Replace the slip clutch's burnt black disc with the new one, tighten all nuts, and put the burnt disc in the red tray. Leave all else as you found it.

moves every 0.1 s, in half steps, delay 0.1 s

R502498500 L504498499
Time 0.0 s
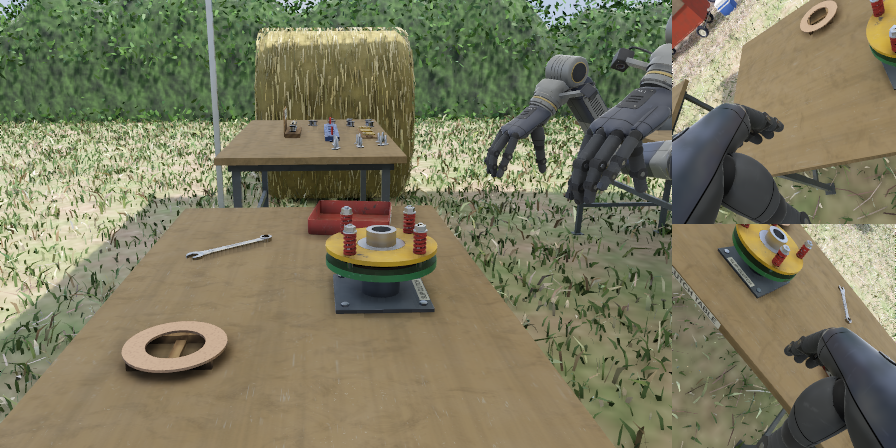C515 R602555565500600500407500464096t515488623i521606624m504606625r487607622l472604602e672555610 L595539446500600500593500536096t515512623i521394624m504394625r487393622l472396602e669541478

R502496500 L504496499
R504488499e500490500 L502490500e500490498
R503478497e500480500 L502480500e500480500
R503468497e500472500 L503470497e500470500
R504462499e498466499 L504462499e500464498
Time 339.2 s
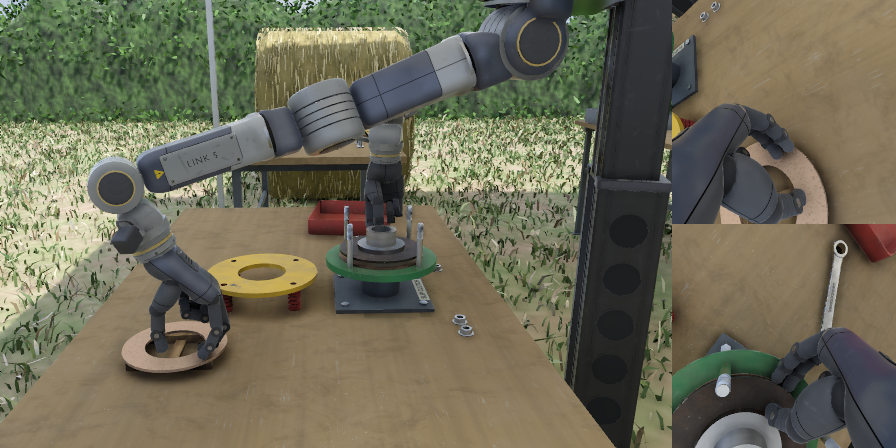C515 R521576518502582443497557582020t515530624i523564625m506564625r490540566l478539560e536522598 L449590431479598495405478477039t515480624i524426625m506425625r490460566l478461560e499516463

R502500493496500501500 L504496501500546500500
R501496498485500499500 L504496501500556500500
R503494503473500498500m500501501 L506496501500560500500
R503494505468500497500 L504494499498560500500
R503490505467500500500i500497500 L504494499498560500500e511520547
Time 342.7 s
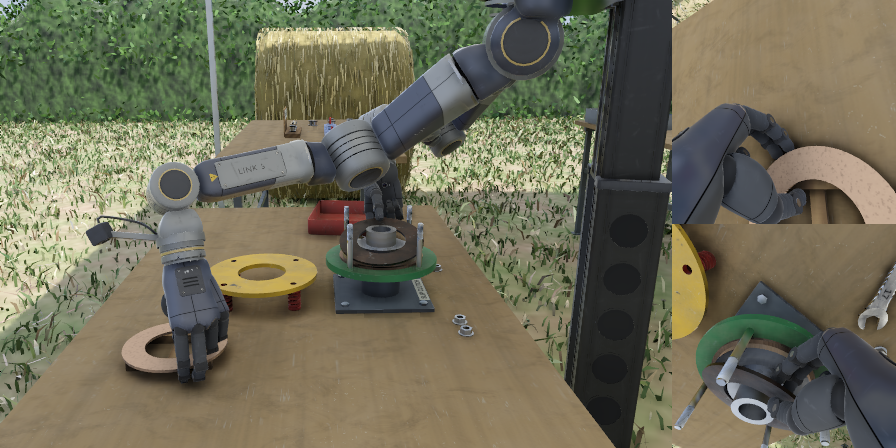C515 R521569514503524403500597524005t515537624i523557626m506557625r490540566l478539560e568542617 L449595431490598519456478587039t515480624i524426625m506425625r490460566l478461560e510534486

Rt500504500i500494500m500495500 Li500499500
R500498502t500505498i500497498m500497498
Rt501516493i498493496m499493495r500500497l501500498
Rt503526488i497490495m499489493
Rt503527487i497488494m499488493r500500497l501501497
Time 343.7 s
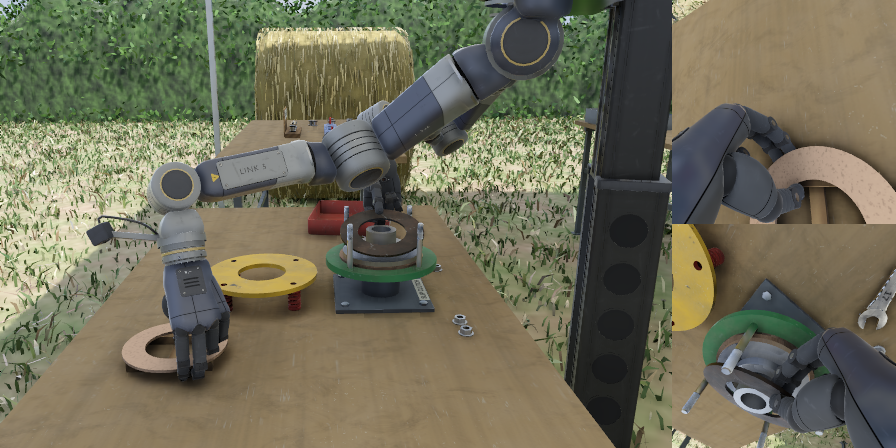C515 R521564515505519402496598519000t515540624i523554625m508553625r491540560l479540555e570542618 L449595431489597521456477587030t515475624i524431625m506431625r490460566l478461560e510534486

R501432504496500501500r500501497l500501498e480480509 L506498492507500504500t500492499i500504500m500504500r500500497l501500498
R494436510e480476509 L506498492510500506500m500504500r500499498l500499498
R473456542498500499500e494478516 L506498492510500506500t500495500i499504500r500499498
R449476576r499501499l500501498e508480523 L504500493510500506500t501493498i499504499m500503499l500500498
R433490597498502499500e510480522 L505500495510500506500t501491498i500505499m500504499r500500498
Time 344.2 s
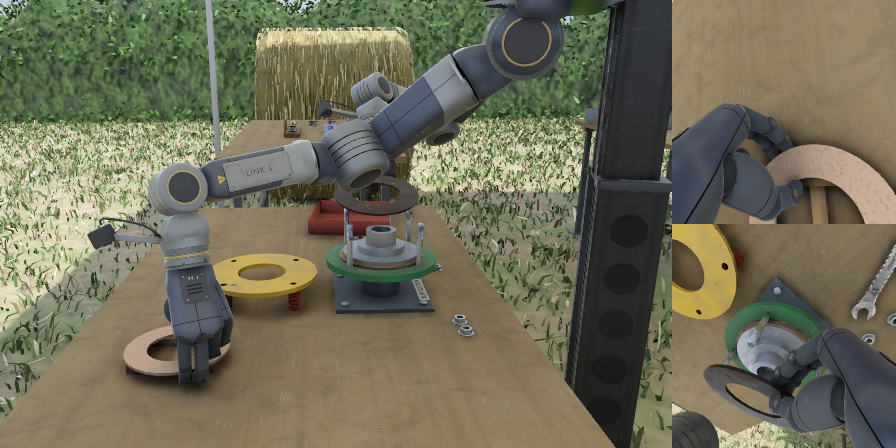C515 R517550522505517402497599516000t515540624i524554625m508553625r491541557l479541552e566536621 L450595429485595529457467584023t515471624i523433625m506433625r490459562l479460557e509533485

R430494599e503478520 L505498495512500507500t501490497m500504499l500500499
R431494599500502498500r500501499e494476516 L507498494519500510500t501490497i500505499m500503499l500499499
R431494597e486472512 L506498492526500512500t501490498i499506499m500503499r500499499
R431494597500502498500e480470509 L506498492530500515500i499507499m500503499r500499498l500499499
R436502592e474472504 L506498492531500517500t501495499i499506499m500502500r500499497l500499498
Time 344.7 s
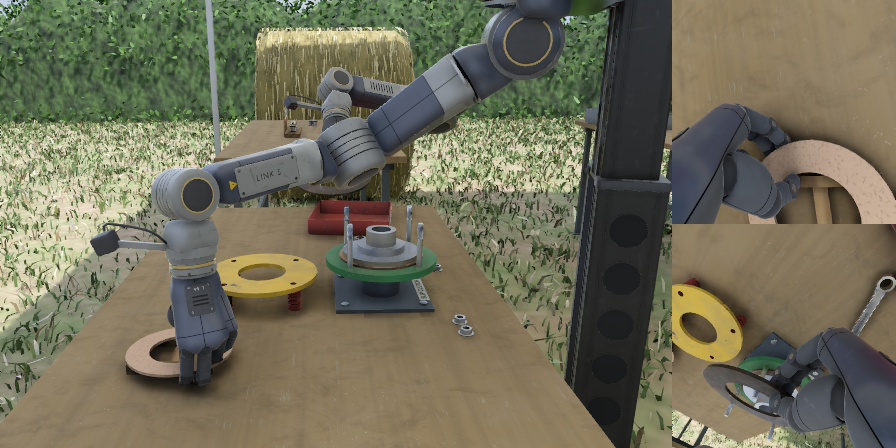C515 R497548550504516401499599516000t515540624i524554625m508553625r490542556l478542551e566529627 L451595428477586546461449576013t515465623i524435624m506438623r490459560l478459555e508532482

R451536570502502500500e482490494 L506496492531500517500t501493498i499506499m500502500
R472576544504502501500e490510486 L506494492533500517500r499499498l500499498
R488602519506500501500e498524482 L506494492533500517500t501493498m500502500r499499498l500500498
R499608504506500501500e501532477 L506494492530500515500t500496499
R503604497506502501500e500532475 L506494492530500515500t500500501i500501500
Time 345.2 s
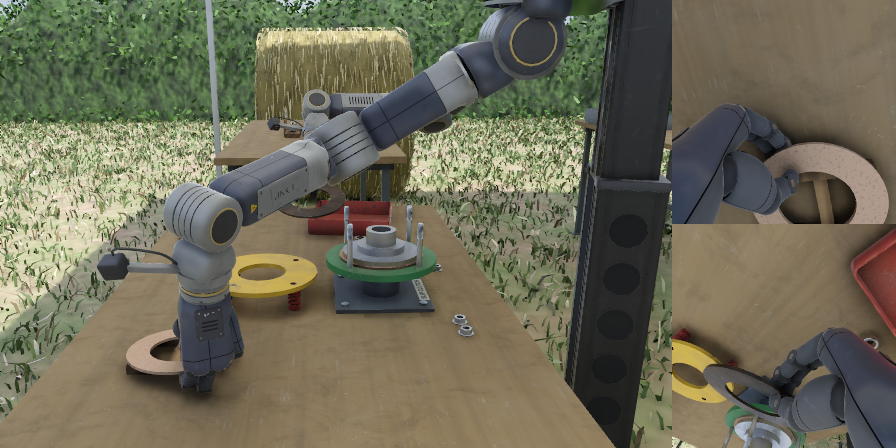C515 R487566564504518402499598518000t515540624i524554625m508553625r490542556l478542551e563529625 L451593427465563569471422556005t516460622i523441624m507440624r490457557l478458552e505529473

R504596499506502501500e499526478 L505492495530500515500t499503501m499500500
R502572500506500501500 L503494497519500510500t499504502i501499501
R502548500506500501500 L504496499m500499501r500501502l501500502
R502524501 Lt500507502i501496501m501496502r500502510l501502508
hold
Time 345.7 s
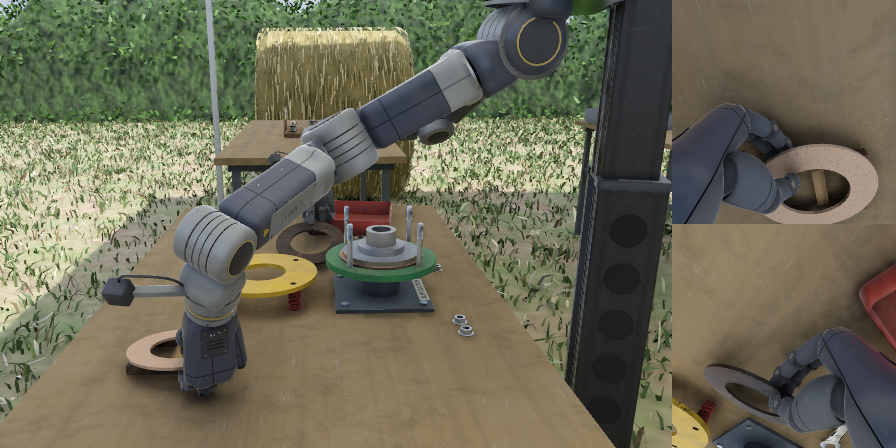C515 R487586564504524403499597524000t515540624i524554625m508553625r490542556l478542551e563535620 L451592426460547579478412542010t515464624i524440625m506439625r490458558l478459553e504527464

Lt500504500r500501506
hold
Lm500501500
Rt504526488m497488494r500501500
R502500500508500500500t502513495i499494498m498494497 L502498500505500505500t500495500i500505500m500506499
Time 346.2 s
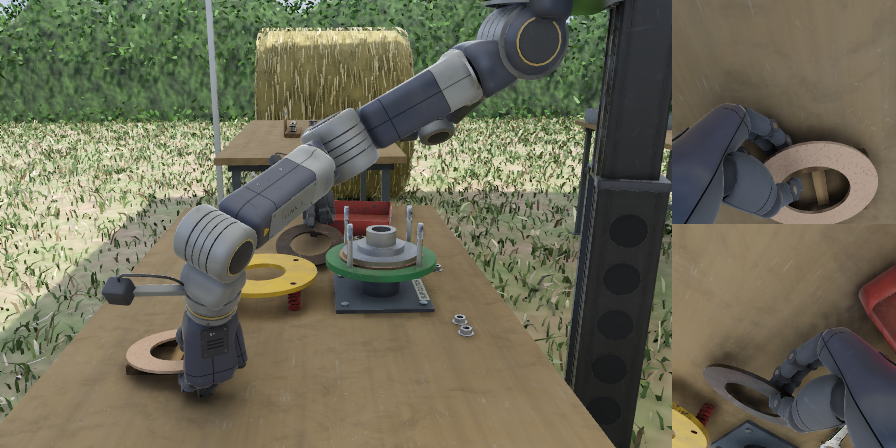C515 R487587564504524403499597524000t515540624i524554625m507553625r490542556l478542551e563535620 L452592426460547579478412542018t515469624i524437625m507436626r490460566l479461559e504527464

R502504500523500503500t501500500i500499500m501500500r500499500 L503498497514500509500t500496500m500507499
R503506497535500502500t500499500i500501500m502501500r500499500 L507498494521500511500t500496500i499505500m500501499
R503506497542500502500t500498500i500503500m501503500 L506496492521500511500t500496500i499505500
R503508495546500503500t500497500i500504500m501503500e466464504 L505496495519500510500i500505500
R502510493548500503500t500492500i500508500m501509500r500499502l500499501e456460496 L503498497516500508500t500496500i500506500
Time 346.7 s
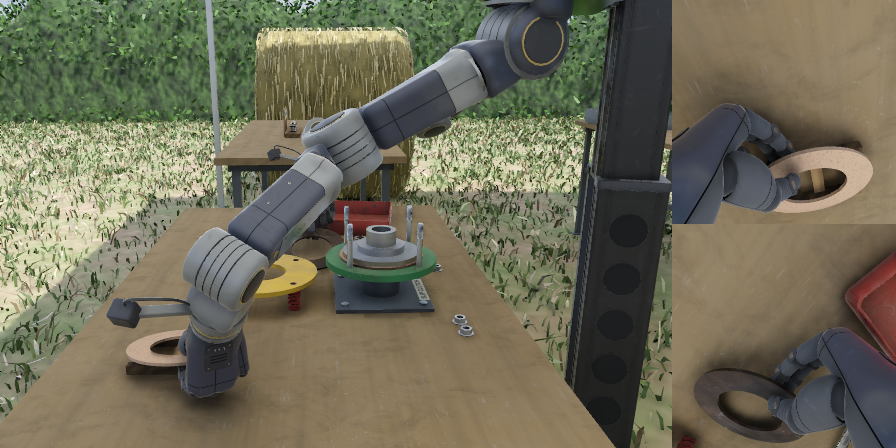C515 R487589563503551414498586551004t516538624i524557626m507556625r490542556l478542551e561531621 L452591425457531585486405528006t515463624i524443626m507441624r490460566l479461559e504526457

R500510492548500503500t500491500i500509500m500510500r500497503l501497503 L504496499510500506500t500496500i500501500
R500510492548502501500t500493500m499507500r500499506l500498505 L502490501505500503500t500496500
R503510495544502502500r500500504 L502476501t501492497i498507497m499504499r500500499
R504508499535500502500r500500503l500500502 L502454501t502483493i497514495m499509497r500500497l500500497
R502506508527500502500t500499500r500500502l501500502 L502438501500500502500t503476488i496518493m499513495l501500497e482472513
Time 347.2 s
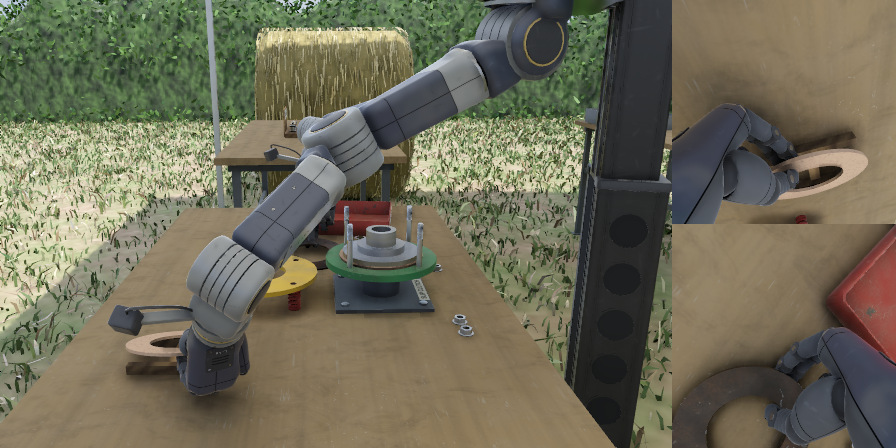C515 R487594563502583444497556582023t515528624i524567626m507566625r490540562l478539556e549523617 L452587424456524586489403521001t515459624i524445626m506442624r490460566l479461559e505525454

R502502516517500502500r500500502 L502432501502502501500m499510495r500500497
R502488526r500500502l500500502 L502430501502502501500t504474487m499510495r500500497l501499498
R502468534502500500500r500500502l500500502e505478521 L502430501502500501500i497516493l500500498
R502440533496500499500e507468529 L503432503502500501500m500509496r500500497l500500498
R503412520487500499500r500500501e514466534 L502438501502500501500l500500498
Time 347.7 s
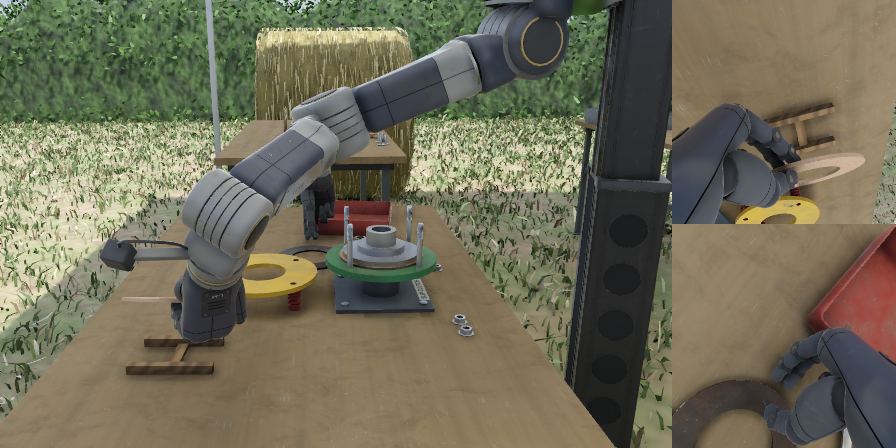C515 R487590569502588453497547588024t515528624i524567626m507567625r490540565l479539559e546518617 L452568424456522587490403520000t514459624i526448625m505443624r490460561l479460555e501518457

R502396510481500498500l500500501e514466532 L502454501502500501500i493513494m500510495r500499497l500499498
R502394501479498499500e512468526
R501404498479498499500e509474518 L502494501
R502424500484500500500e505478513 Lt506474488r500499498l500499498
R504452499489500498500
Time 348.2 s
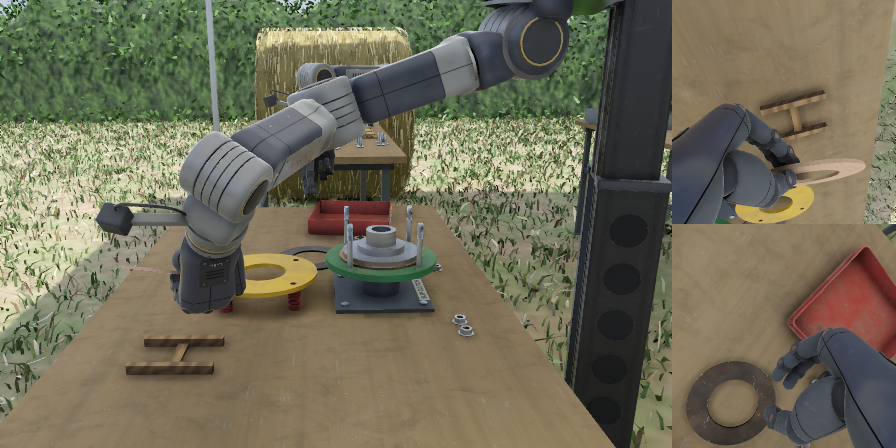C515 R487563570502579438497562579024t515528624i524567626m507567625r490540566l478539560e550509625 L452561425456521587490402519000t513459623i523448626m506443624r490459558l478459552e499514458

R502480501
Lt507474488r500498499
hold
hold
R488490528494512501500 L494498501500486502500
